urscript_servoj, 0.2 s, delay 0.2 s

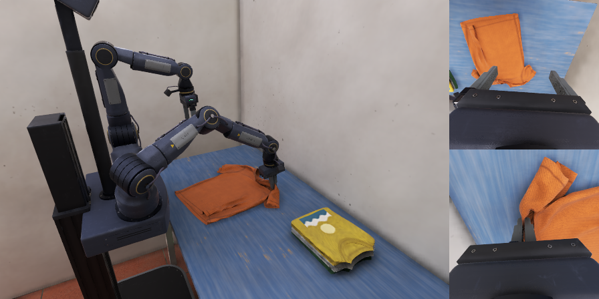R joints -27 83 -51 53 37 53 -96, 668 -101 47, 15 0 -99, -99 1 -15, 3. L joints -92 24 -88 106 4 71 2, 368 164 352, 5 0 -100, 1 100 0, 110. Torso joints 573. Base. Camera 45 -986 731, 36 84 -42, 91 -41 -4
servoj([-0.4730, 1.4417, -0.8955, 0.9167, 0.6523, 0.9222, -1.6785]) # right
rq_move(248) # right
servoj([-1.6101, 0.4272, -1.5443, 1.8577, 0.0747, 1.2444, 0.0368]) # left
rq_move(0) # left
set_torso([0.573])
set_base([0.000, 0.000, 0.0000])

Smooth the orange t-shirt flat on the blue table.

servoj([-0.4021, 1.4699, -0.8918, 0.7726, 0.6239, 0.9502, -1.7076]) # right
rq_move(255) # right
set_base([0.000, 0.000, 0.0001])
